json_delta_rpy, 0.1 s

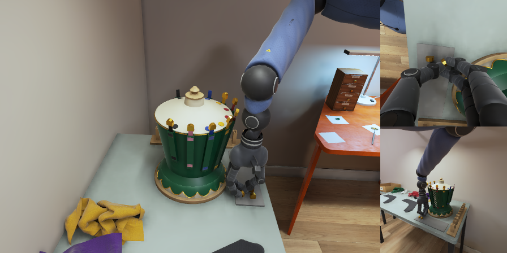R 586 24 31, 0 1 -100, 78 62 0, 0, tips 0 -7 174, 15 12 178, -15 1 174. Base. Camera 371 604 619, 51 -69 -52, -79 -61 3

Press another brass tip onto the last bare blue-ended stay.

{}
